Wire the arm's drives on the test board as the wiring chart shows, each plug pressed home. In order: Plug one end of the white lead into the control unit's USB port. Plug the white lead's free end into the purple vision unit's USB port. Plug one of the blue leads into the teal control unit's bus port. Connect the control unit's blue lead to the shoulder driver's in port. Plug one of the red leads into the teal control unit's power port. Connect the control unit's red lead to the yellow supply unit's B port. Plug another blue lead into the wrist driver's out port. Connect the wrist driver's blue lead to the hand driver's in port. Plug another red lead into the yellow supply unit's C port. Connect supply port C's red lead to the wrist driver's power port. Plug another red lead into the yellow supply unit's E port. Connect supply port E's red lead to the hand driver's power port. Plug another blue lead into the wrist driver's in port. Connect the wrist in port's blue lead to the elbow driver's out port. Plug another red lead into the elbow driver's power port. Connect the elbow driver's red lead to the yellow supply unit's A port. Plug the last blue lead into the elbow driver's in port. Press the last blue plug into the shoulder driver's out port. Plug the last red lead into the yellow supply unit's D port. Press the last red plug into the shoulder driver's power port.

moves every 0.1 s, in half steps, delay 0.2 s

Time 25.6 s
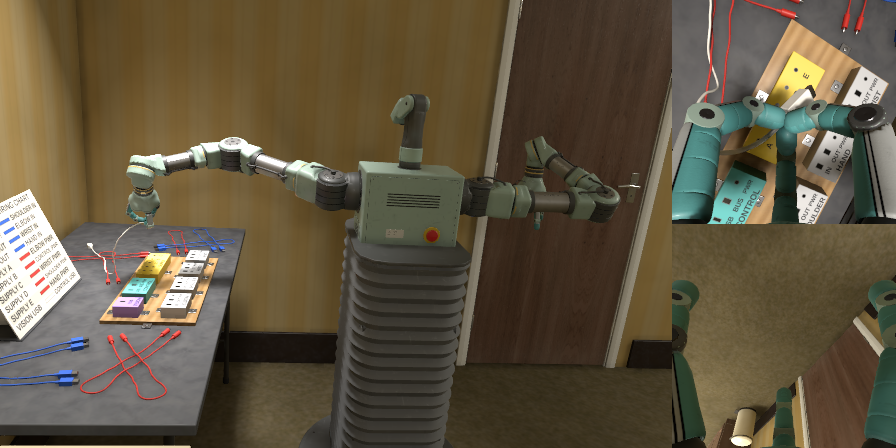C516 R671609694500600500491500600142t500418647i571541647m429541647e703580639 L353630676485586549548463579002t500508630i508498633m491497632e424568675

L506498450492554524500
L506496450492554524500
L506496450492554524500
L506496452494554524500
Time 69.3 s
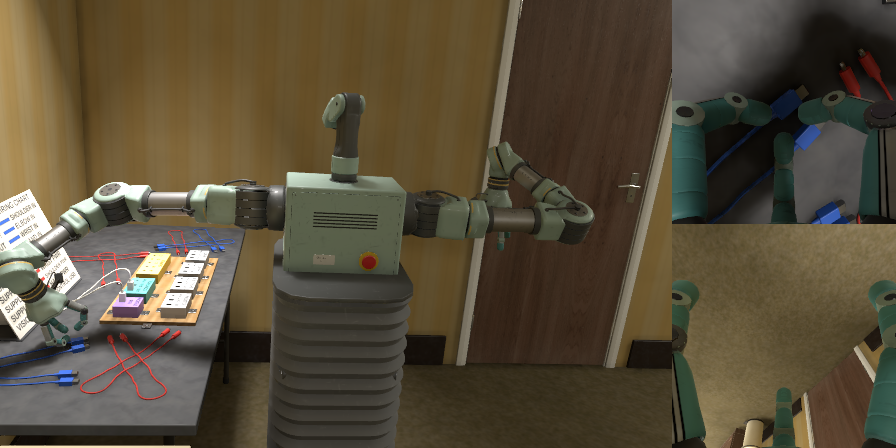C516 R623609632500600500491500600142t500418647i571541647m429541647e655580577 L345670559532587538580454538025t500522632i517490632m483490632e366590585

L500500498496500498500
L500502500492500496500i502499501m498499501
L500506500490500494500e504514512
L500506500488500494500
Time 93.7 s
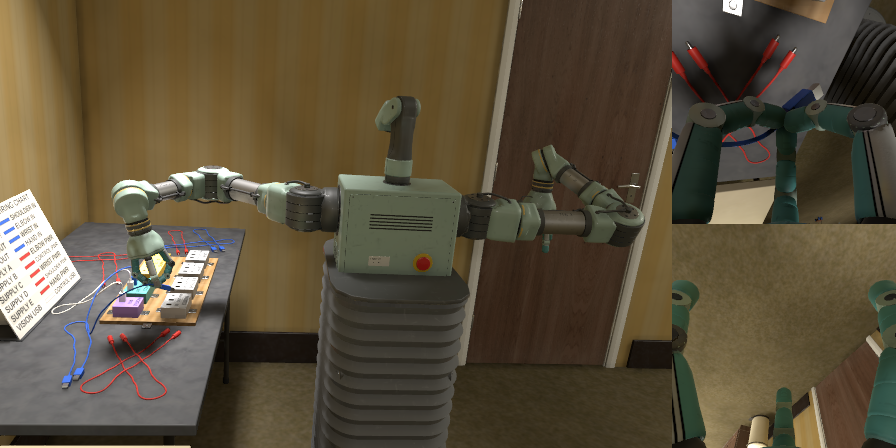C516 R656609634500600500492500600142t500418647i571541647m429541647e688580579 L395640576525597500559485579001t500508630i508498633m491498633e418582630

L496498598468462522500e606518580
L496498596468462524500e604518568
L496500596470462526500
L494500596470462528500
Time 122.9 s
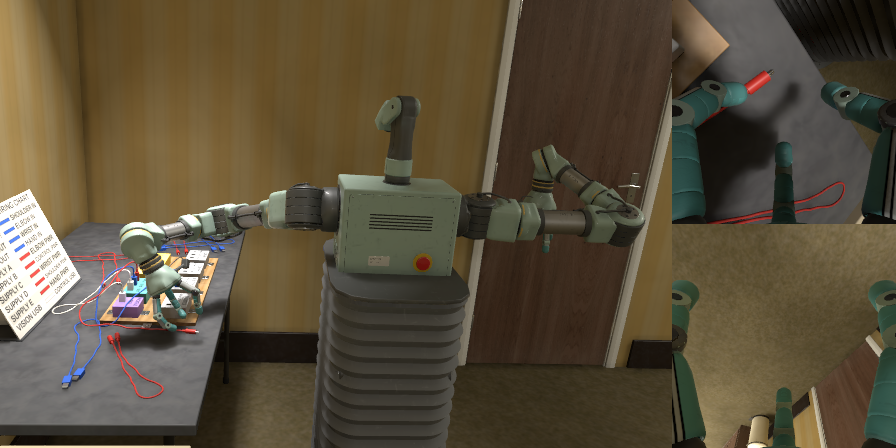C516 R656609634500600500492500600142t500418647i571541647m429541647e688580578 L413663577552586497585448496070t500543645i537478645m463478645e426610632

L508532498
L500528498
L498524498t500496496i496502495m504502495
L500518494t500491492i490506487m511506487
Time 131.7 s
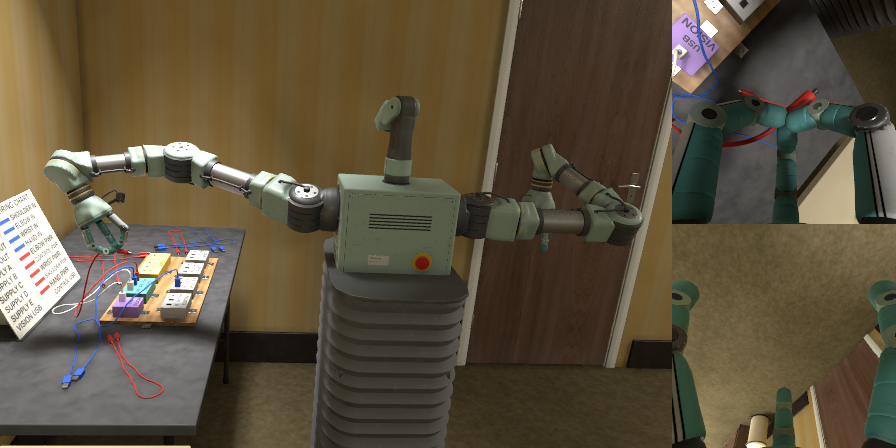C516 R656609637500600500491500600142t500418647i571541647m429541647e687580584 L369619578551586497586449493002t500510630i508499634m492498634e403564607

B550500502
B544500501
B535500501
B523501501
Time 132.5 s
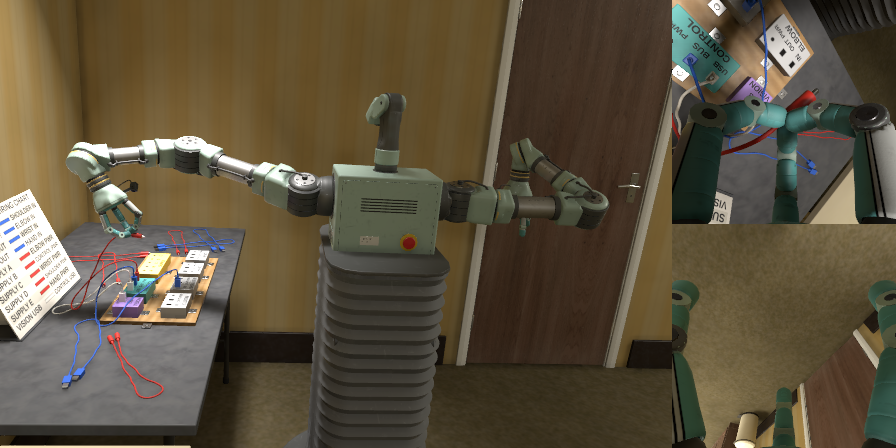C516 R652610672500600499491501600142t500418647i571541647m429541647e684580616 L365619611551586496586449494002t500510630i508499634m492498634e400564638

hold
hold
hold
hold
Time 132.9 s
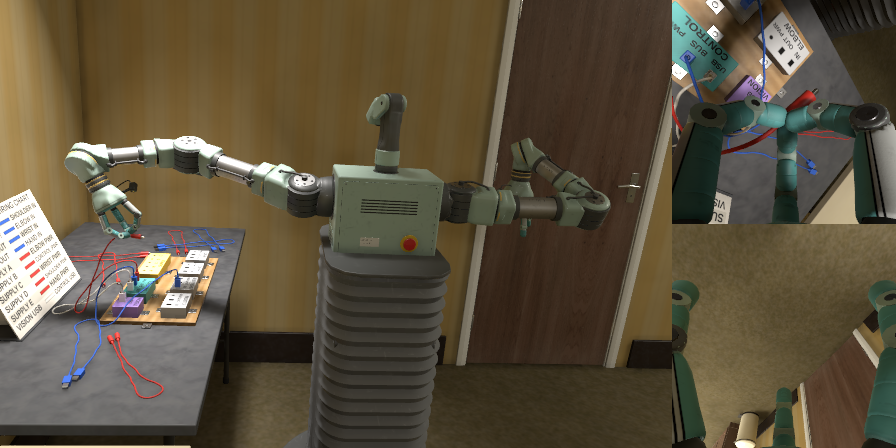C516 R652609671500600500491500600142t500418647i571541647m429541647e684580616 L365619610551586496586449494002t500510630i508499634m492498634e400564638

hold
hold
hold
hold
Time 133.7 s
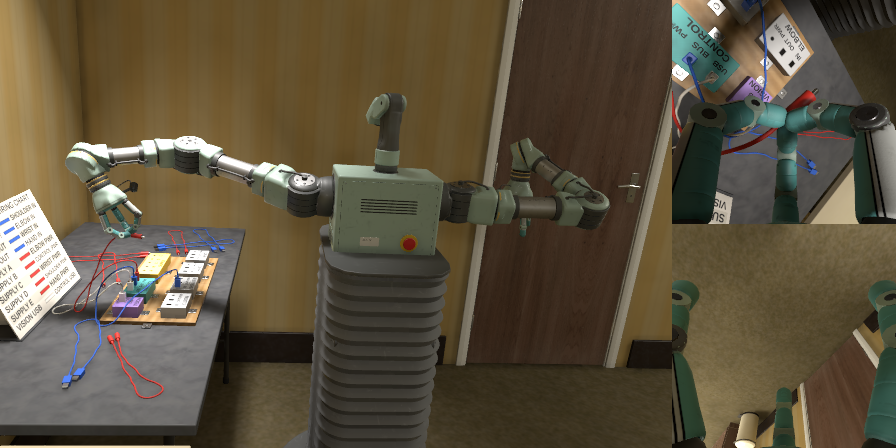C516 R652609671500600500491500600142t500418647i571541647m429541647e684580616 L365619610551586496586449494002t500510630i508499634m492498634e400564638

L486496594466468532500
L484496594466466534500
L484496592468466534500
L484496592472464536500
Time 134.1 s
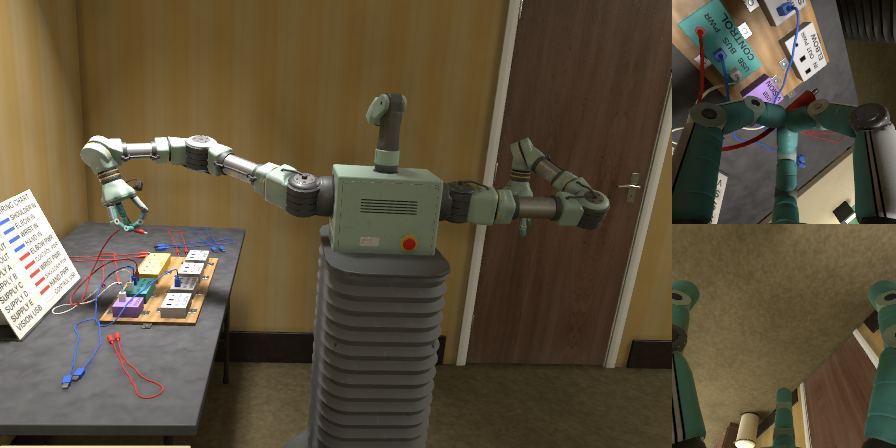C516 R652609671500600500491500600142t500418647i571541647m429541647e684580616 L363619624539591488592463516002t500510630i508499634m492498634e406565652

L484496592474466538500
L484496592476466538500
L484498592476466538500
L484506592478464540500
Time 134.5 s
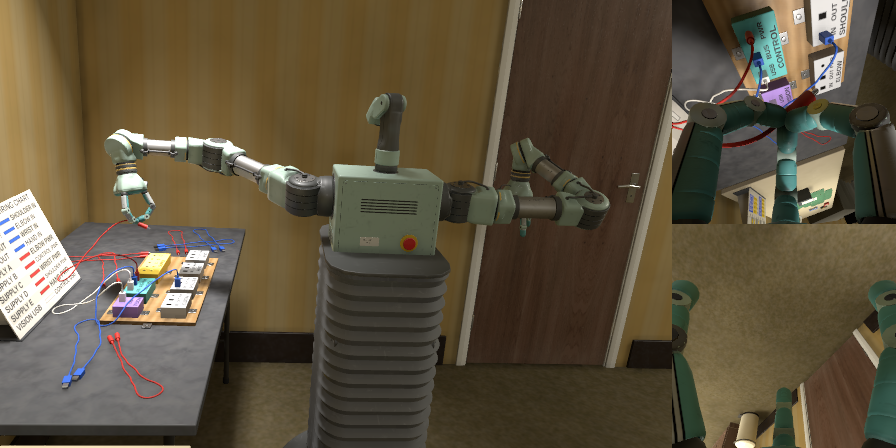C516 R652609671500600500491500600142t500418647i571541647m429541647e684580616 L359619641522595477590490542002t500510630i508499634m492498634e415568666

L484518588480464542500
L486538578484466544500
L490556564484466544500
L494574544486466544500
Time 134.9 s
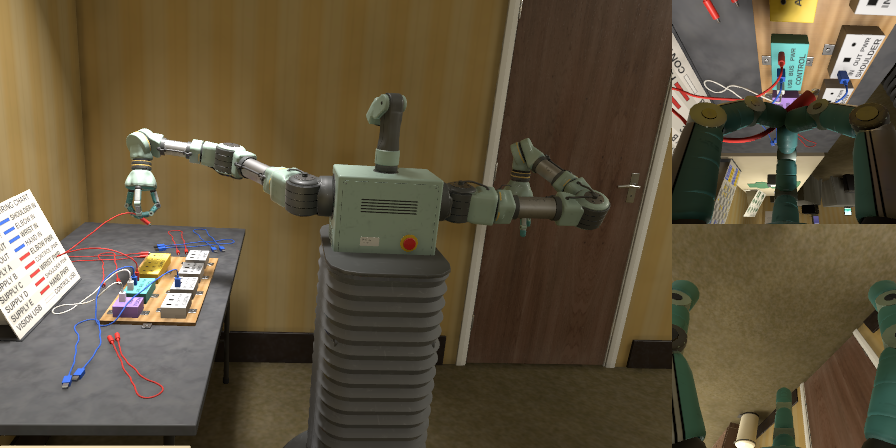C516 R652610671500600500491500600142t500418647i571541647m429541647e684580616 L356621658504594465578519560002t500510630i508499634m492498634e423572675

L498584528488468544500
L500590512490468546500
L502590504492472544500
L502582498494482530500
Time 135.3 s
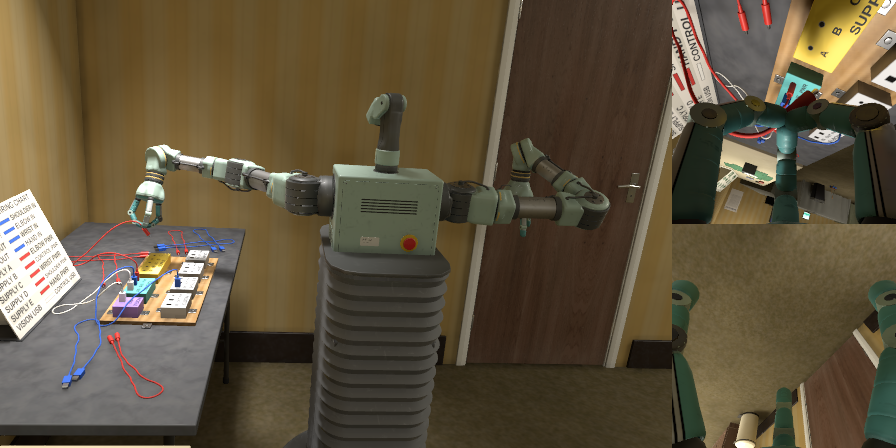C516 R652610671500600500491500600142t500418647i571541647m429541647e684580616 L354633667487589456554544572002t500510630i508499634m492498634e430586681

L502568498498492514500
L500542496
L500518498
hold
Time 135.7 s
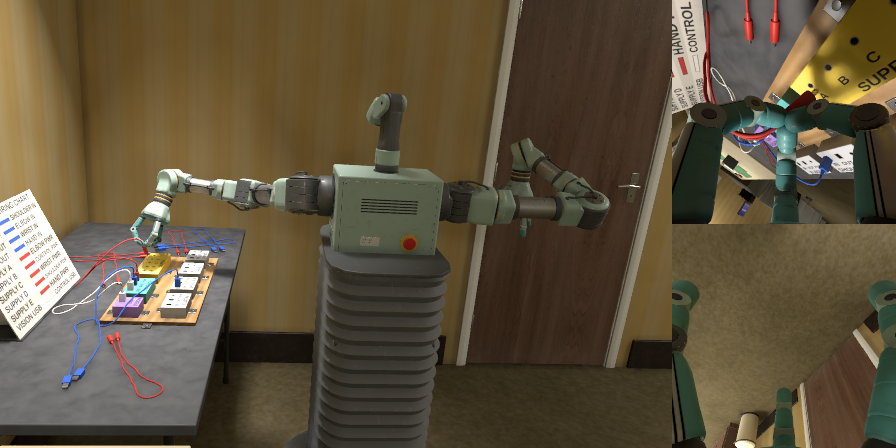C516 R653610671500600500491500600142t500418647i571541647m429541647e684580616 L354649668475583449534556575002t500510630i508499634m492498634e437602683

hold
hold
L500508502498500500500
L498518504498498502500
L498522504498498502500
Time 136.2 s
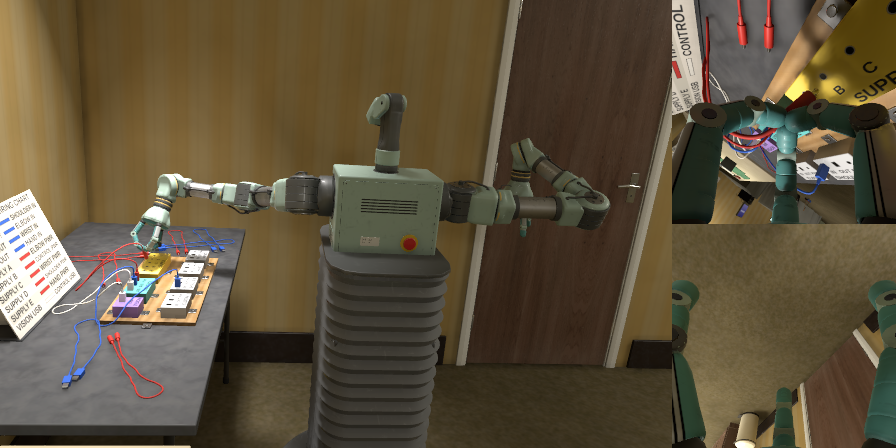C516 R653610671500600500491500600142t500418647i571541647m429541647e684580616 L354651668475583450534556576002t500510630i508499634m492498634e437603683

L498516504498498502500
L500510498
L502508494
L502506490
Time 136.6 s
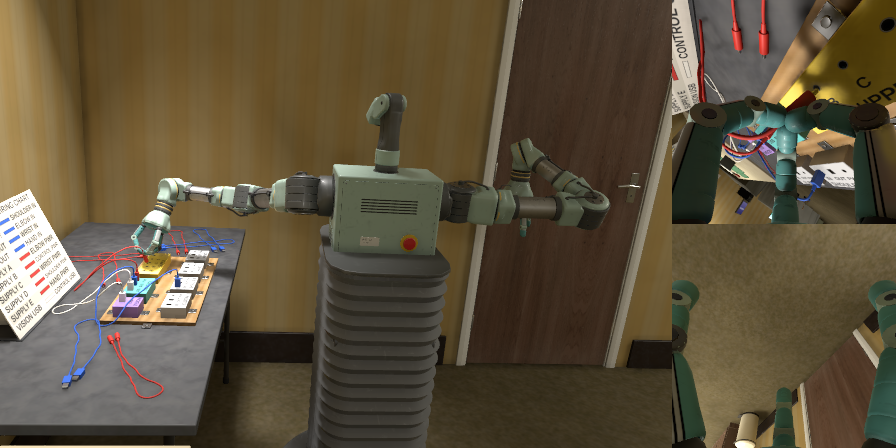C516 R652610671500600500491500600142t500418647i571541647m429541647e684580616 L353655669475582448532558575002t500510630i508499634m492498634e436605682

L502504492
L502504492
L502504492
L502506494
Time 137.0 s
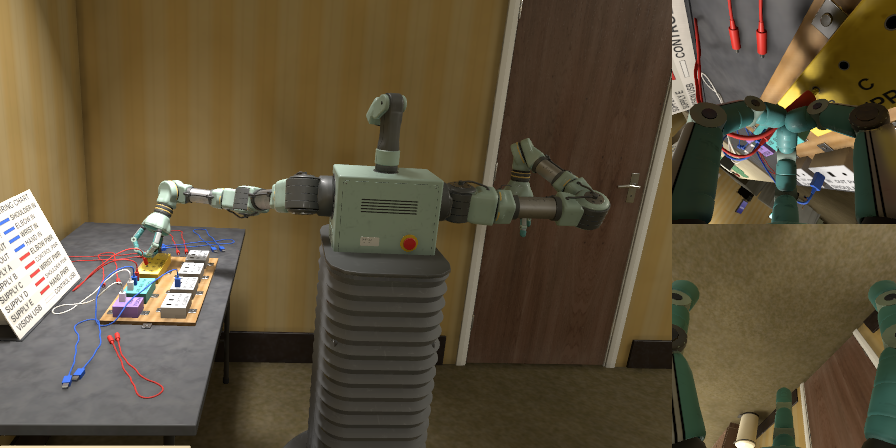C516 R652610671500600500491500600142t500418647i571541647m429541647e684580616 L354656668475582448532558575002t500510630i508499634m492498634e436606681

L500506496
L500504502
L502502508t500498499i488504492m512504492
L504500512t500497499i487504491m512504491
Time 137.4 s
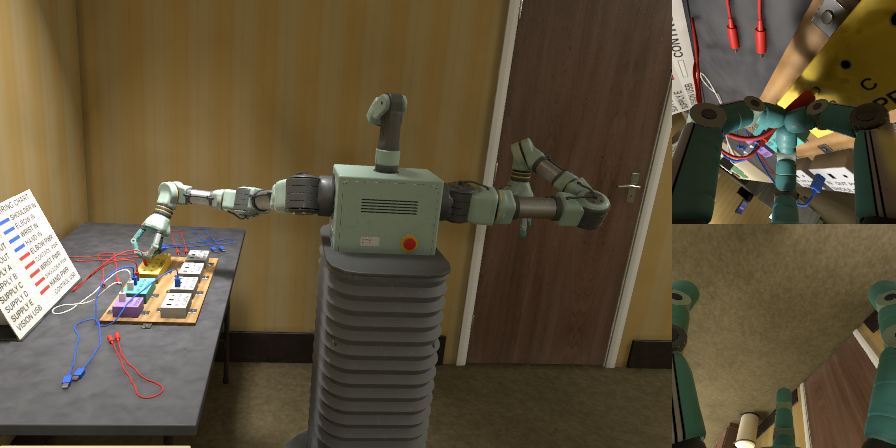C516 R653610671500600500491500600142t500418647i571541647m429541647e684580616 L354657667475582448532558575002t500509630i508498634m492498634e437607681

L506502514m513505491
L506502514i487505491
L506504514502502500500t500497498
L504504510514502494500
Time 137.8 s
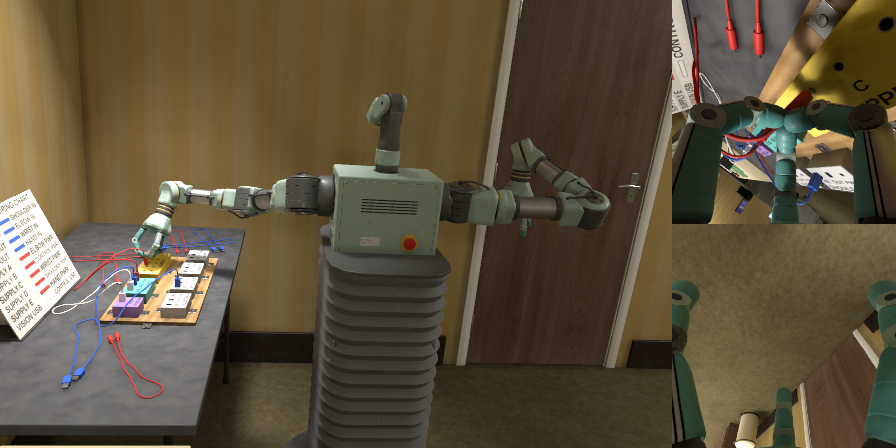C516 R653610671500600500491500600142t500418647i571541647m429541647e684580616 L354657669475581448532558575001t500509630i508498634m492498634e437607681

L502504504526500488500i486505491
L500504500534500484500
L498506498536500482500
L498504498536500482500
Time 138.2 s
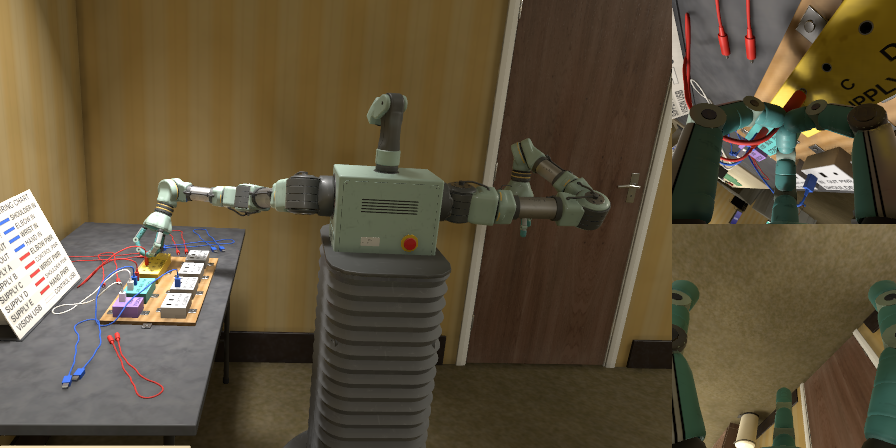C516 R653610671500600500491500600142t500418647i571541647m429541647e684580616 L355657670478587455534550580001t500509630i508498634m492498634e437605682

L498504498536500482500
L500504500536502482500
L500504498538502482500
L498504498538500482500
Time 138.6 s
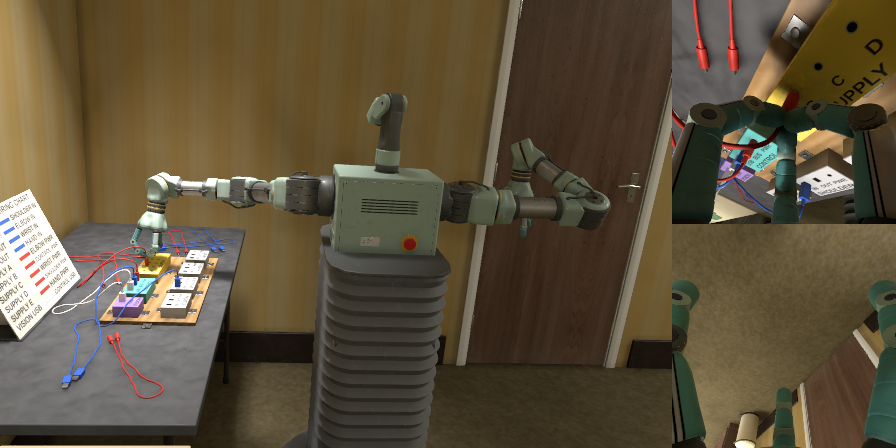C516 R653610671500600500491500600142t500418647i571541647m429541647e684580616 L355657670488596475538527588002t500509630i509498634m491498634e432598681

L498504498534500482500
L498504500524500488500
hold
hold
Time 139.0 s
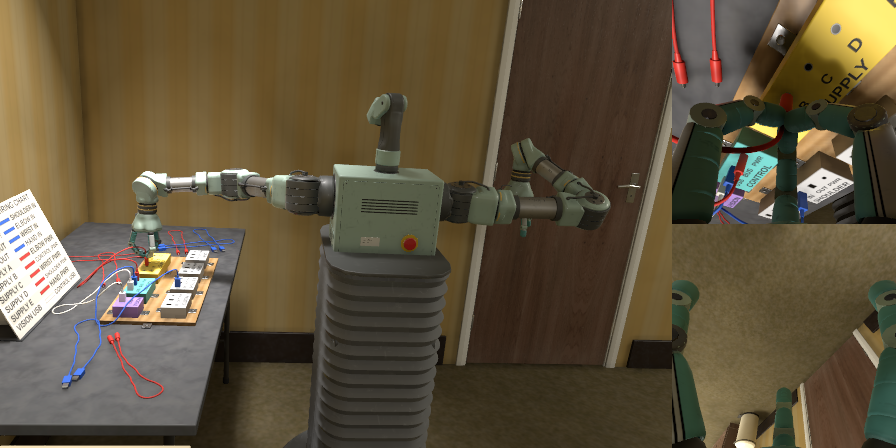C516 R653610671500600500491500600142t500418647i571541647m429541647e684580616 L355657670498600497540504591002t500509630i509498634m491498634e426592677

hold
L502506502t500494496i482507487m518507487
Lt500493495i481508485m519507485
L500510502
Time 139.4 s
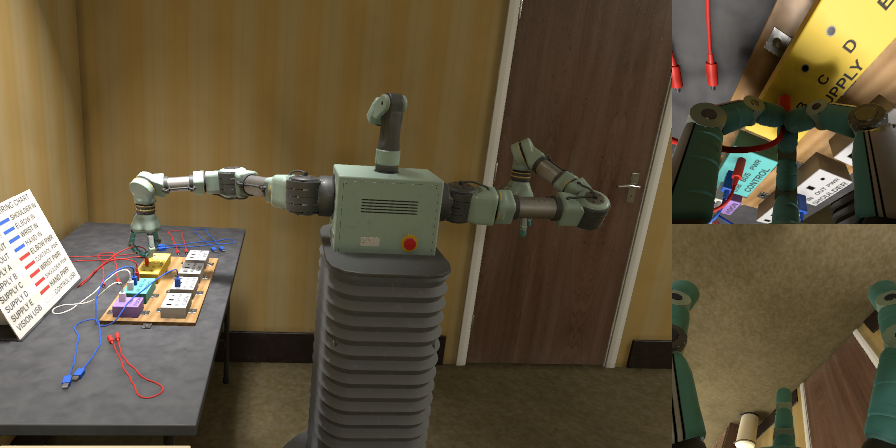C516 R653610671500600500491500600142t500418647i571541647m429541647e684580616 L355657671499600499540501592002t500509631i509498634m491498634e424590676

L500512502
L500516502
L500520502
L500524502
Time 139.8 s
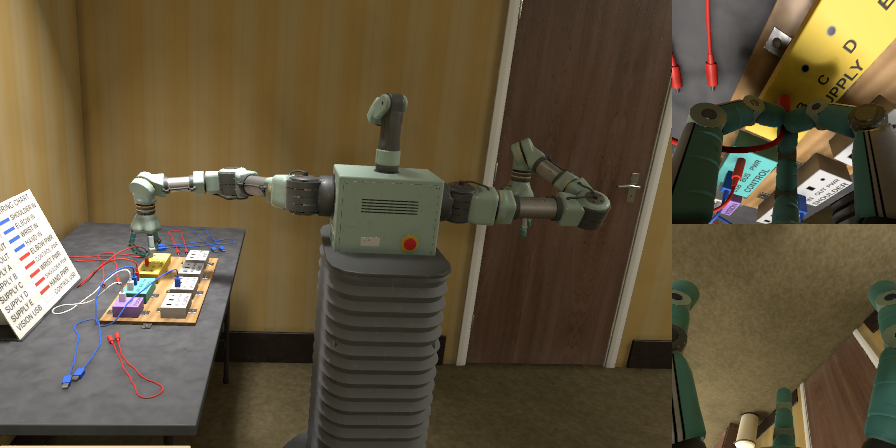C516 R653610671500600500491500600142t500418647i571541647m429541647e684580616 L355657671499600499540501592002t500509630i509498634m491498634e424590676

L500524502
L500522502
L500526502
hold
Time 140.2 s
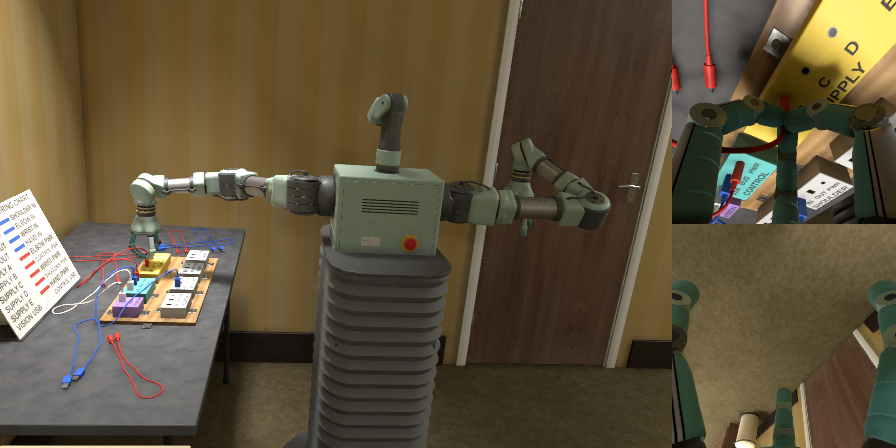C516 R653610671500600500491500600142t500418647i571541647m429541647e684580616 L355659671499600499540501592002t500509630i509498634m491498634e424591676

L500524502
L500516502
L500508502m519507487
L500506502t500497498i487504490m513504491
Lt500505501i499497496m501497497
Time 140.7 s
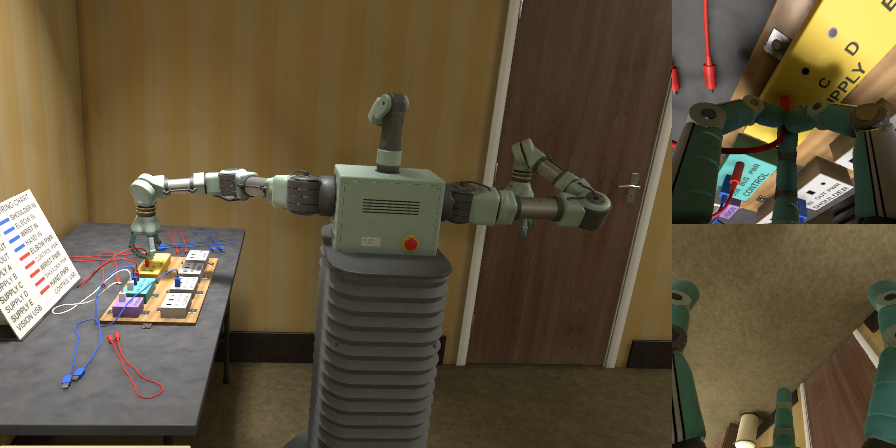C516 R653610671500600500491500600142t500418647i571541647m429541647e684580616 L355659671499600499540501592002t500509630i509498634m491498633e424592676

Lt500510503i507492499m492492499
Lt500511503i509491499m491491499
Li509493501m491492501
Lt500502500i504497500m496497500
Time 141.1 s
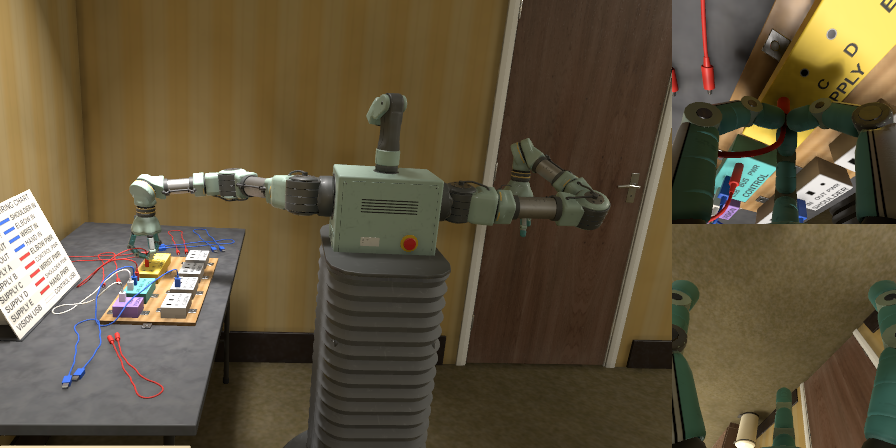C516 R653610671500600500491500600142t500418647i571541647m429541647e684580616 L355659671500600500540500591008t500514631i510496632m490496632e424592676

Li501500501m499500501
Li500501500
hold
hold
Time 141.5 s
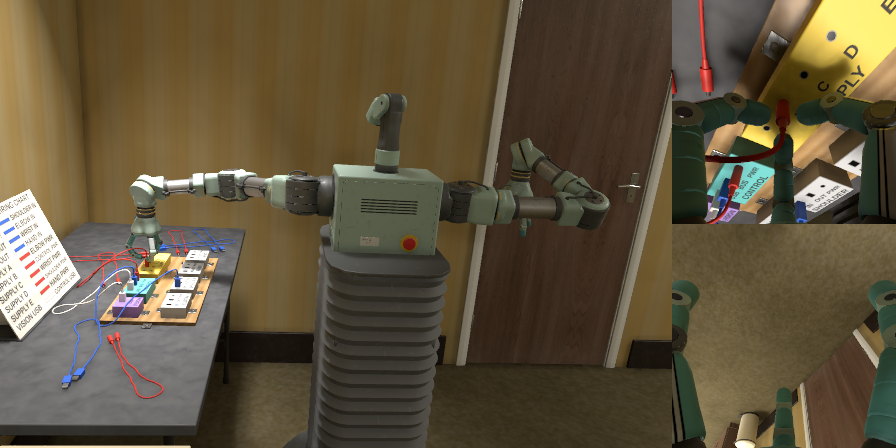C516 R652609671500600500491500600142t500418647i571541647m429541647e684580616 L355660671500600500540500591025t500520632i518490633m482489632e424592676

L500462498t500509500i507496500m493496500
L500424498t500514504i514491506m486492506
L502396498t500517510i516490511m484490511
L502392498t500514512i513492511m487492511
L502404498i508496507m492496507
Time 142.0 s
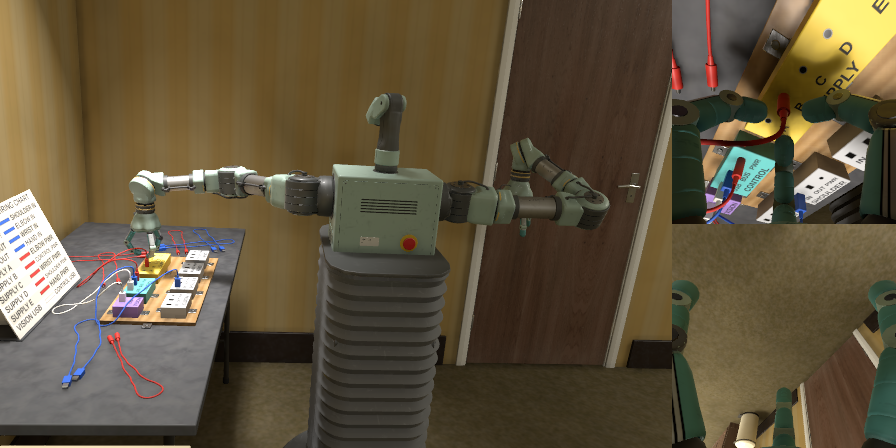C516 R652609671500600500491500600142t500418647i571541647m429541647e684580616 L355654671500600500540500591039t500528634i523487634m476487634e425588676

L500422498
L500454498
L500478498
Lt500502500
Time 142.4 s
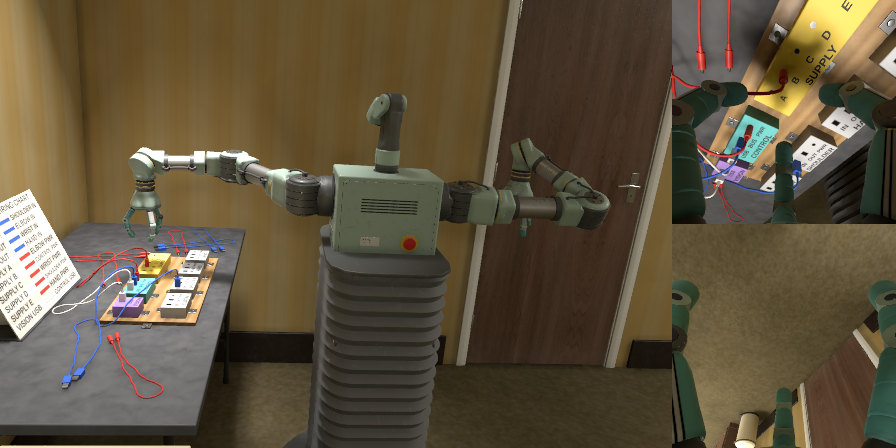C516 R653610671500600500491500600142t500418647i571541647m429541647e684580616 L355637671500600500540500592069t500541646i537479645m463479646e425576677

hold
Lt500501500
hold
B505500500
B515501500
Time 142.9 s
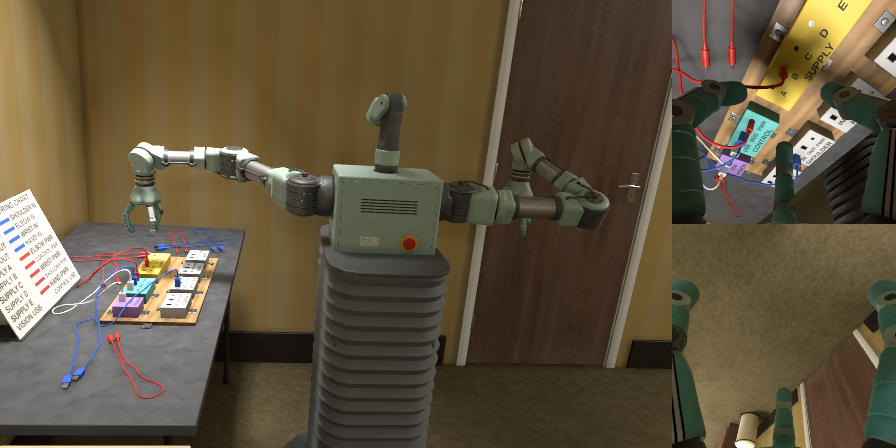C516 R652609671500600500491500600142t500418647i571541647m429541647e684580616 L355634671500600500540500591070t500543646i537479645m462479646e425574677

L500500502 B525502500
B534503499
B543504499
B549504499
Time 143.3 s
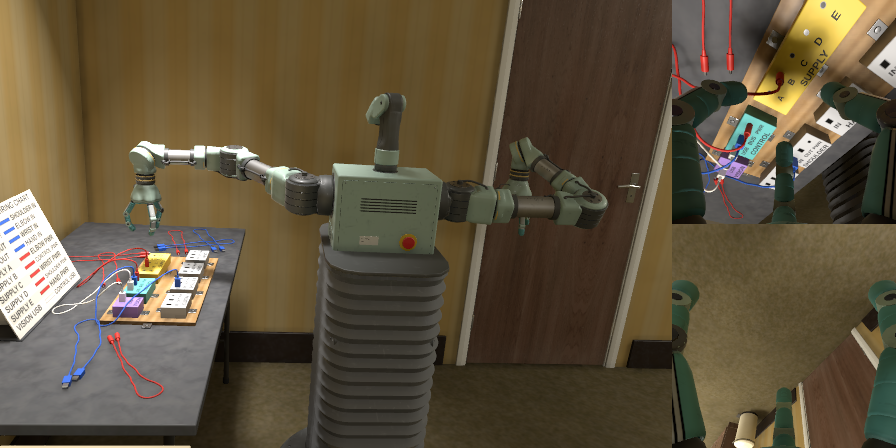C516 R652609676500600500491500600142t500418647i571541647m429541647e683580622 L354634676500600500540500592070t500543646i537479645m462479646e424574682

B553504500
B554504500
B554504499
B552504499
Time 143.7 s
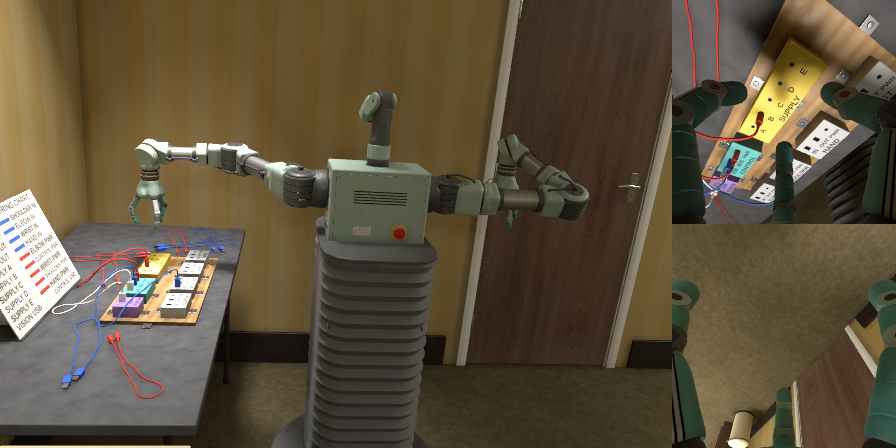C516 R648610697500600499491501600142t500418647i571541647m429541647e680580642 L351634698500600500541500591070t500543646i537479645m462479646e421575703

B548504499
B542503500
B534503500
B524502500
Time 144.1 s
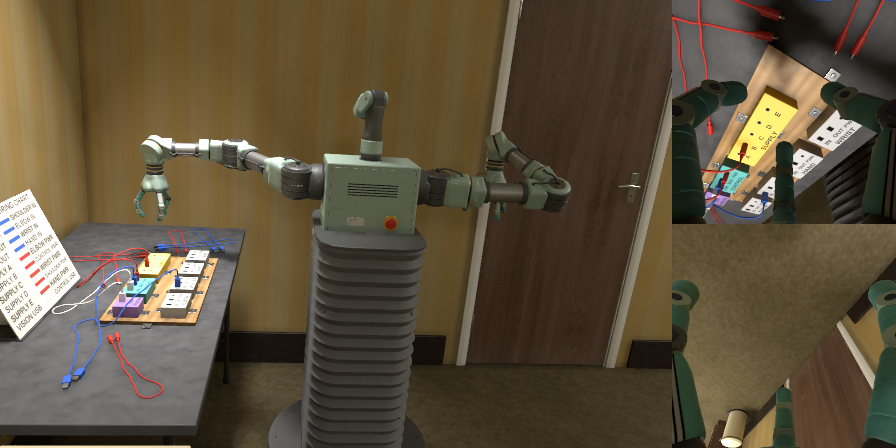C516 R645610719500600499491501600142t500418647i571541647m429541647e676580663 L347634720500600500541500591070t500543646i537479645m462479646e417574725

B514501499
hold
hold
hold
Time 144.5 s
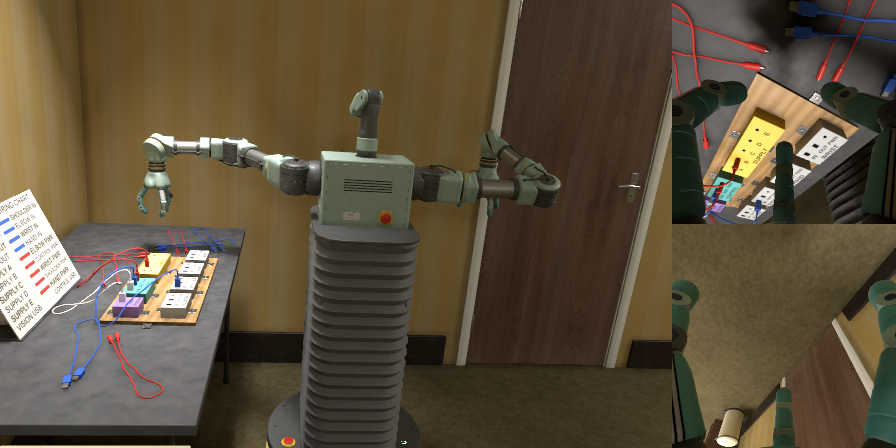C516 R643610730500600499491501600142t500418647i571541647m429541647e674580673 L345634732500600500541500591070t500543646i537479645m462479646e415574736

hold
hold
hold
hold
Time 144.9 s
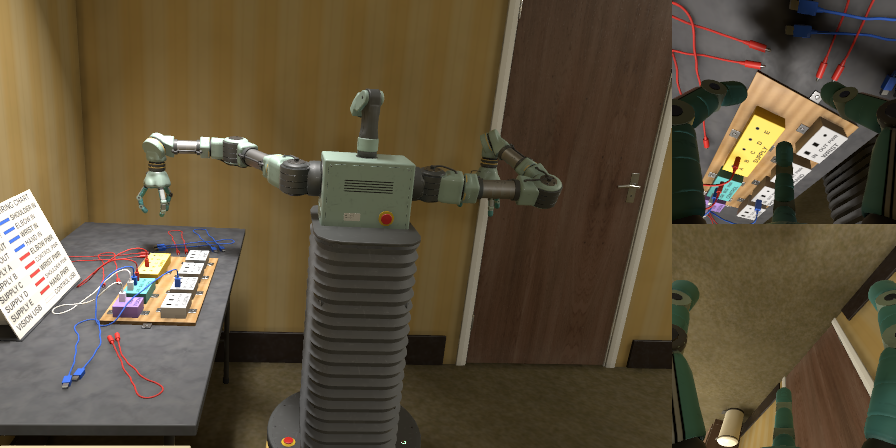C516 R643609729500600500492500600142t500418647i571541647m429541647e674580674 L346634731500600500541500591070t500543646i537479645m462479646e415574736

hold
L508498526496494514500
R500498498 L514504556492488528500
L522524580488482542500
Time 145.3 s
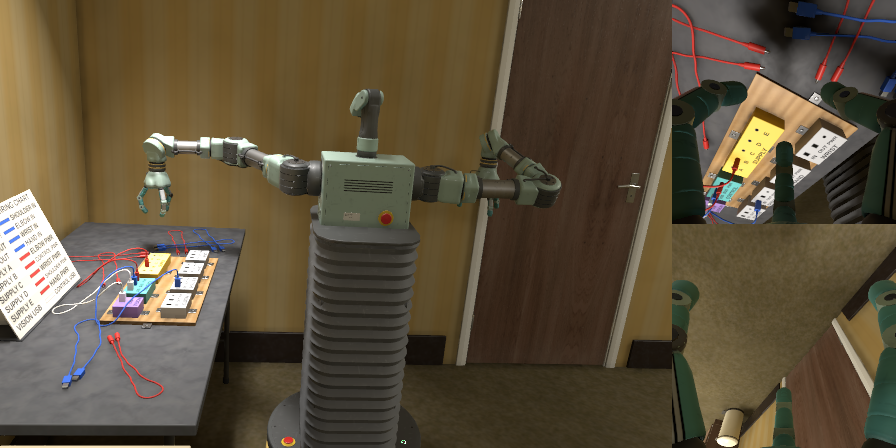C516 R643610730500600500491500600142t500418647i571541647m429541647e674580674 L346634731500600500541500591070t500543646i537479645m462479646e415574736

L522544578486478548500
L518570562486478552500
L512586540488480552500
L508592518492482546500
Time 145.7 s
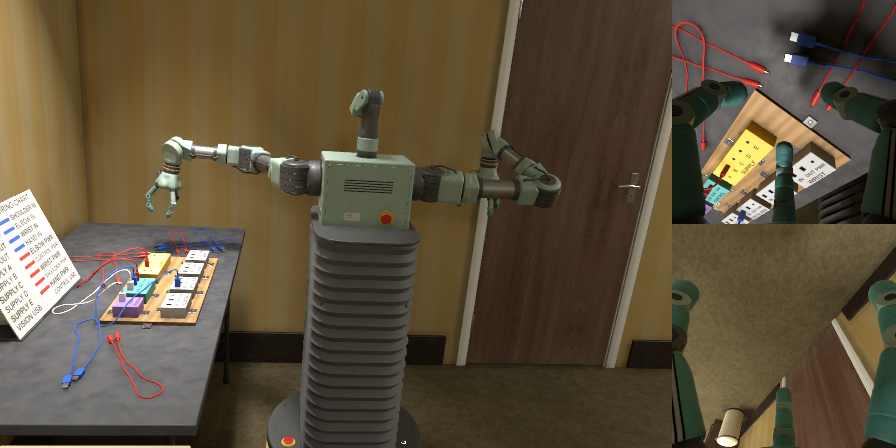C516 R643610730500600500491500600142t500418647i571541647m429541647e674580674 L348638743478597492530514594070t500543646i537479645m462479646e431584747

L504584506496486536500
L502570500498492522500
L500556498
L498534498
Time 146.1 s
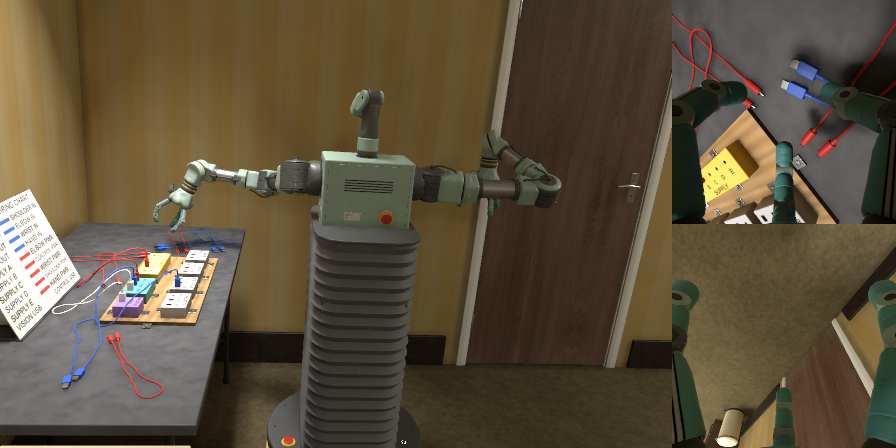C516 R643610730500600500491500600142t500418647i571541647m429541647e674580674 L349654749452586483512526596070t500543646i537479645m462479646e446607750

hold
hold
L500498498
hold
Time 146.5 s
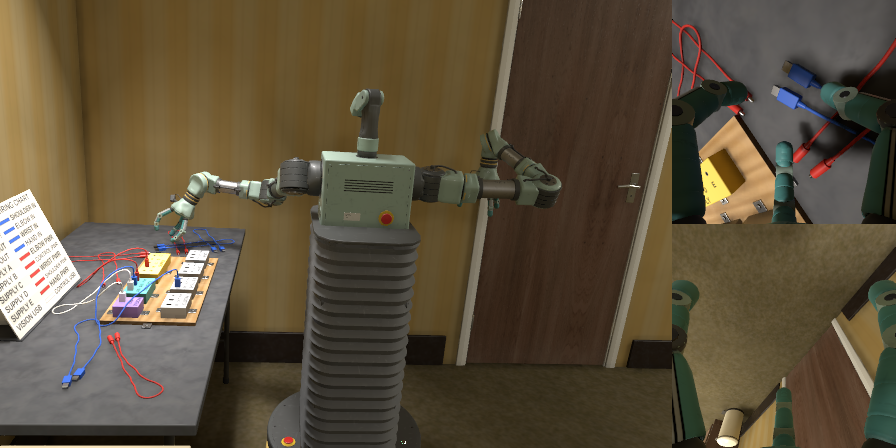C516 R643610730500600500491500600142t500418647i571541647m429541647e674580674 L349661749449584482510527596070t500543646i537479645m462479646e448614749

L498498500502498502500
L484504516512492506500
L468510532522486510500
L462516538526482512500
L466520532524484510500
L478524524
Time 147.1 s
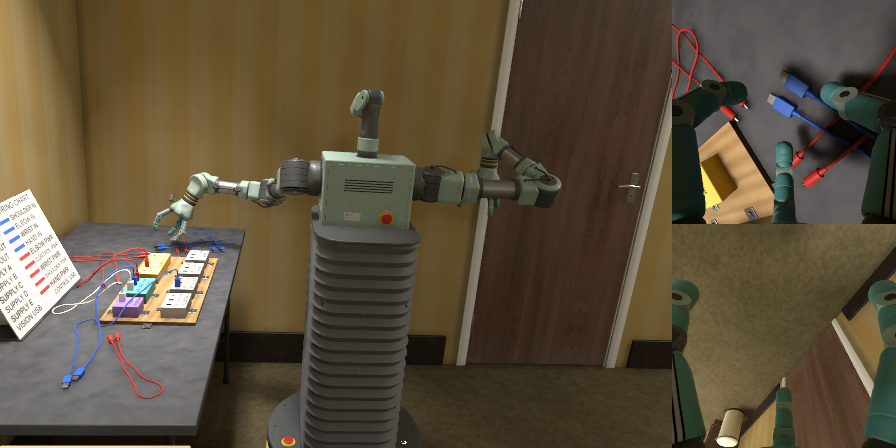C516 R643610730500600500491500600142t500418647i571541647m429541647e674580674 L347662752447583485505521598070t500543646i537479645m462479646e447614748

L486526514508496502500
L492524506
L496520498
L504512488
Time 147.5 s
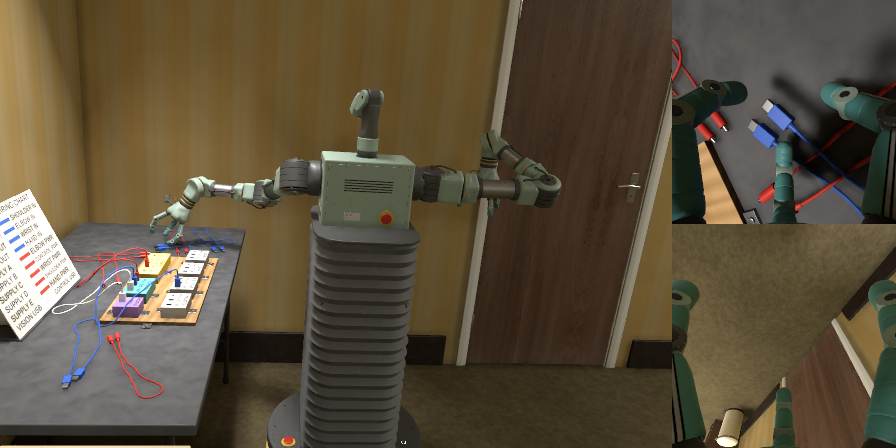C516 R643610730500600500491500600142t500418647i571541647m429541647e674580674 L342667757444582489497511599070t500543646i537479645m462479646e442615746

L510504480
L514500472
L514498472
L510498480m500499500
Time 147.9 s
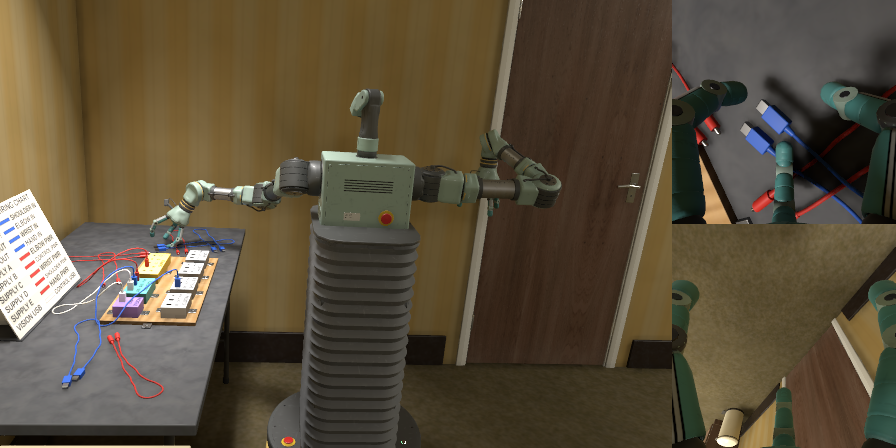C516 R643610730500600500491500600142t500418647i571541647m429541647e674580674 L342670756444582490497510599070t500543646i537479645m463479646e443617745

Lm500499499
hold
Lt500497496i496502495m503501495
L500500498t500492492i489506487m510506487
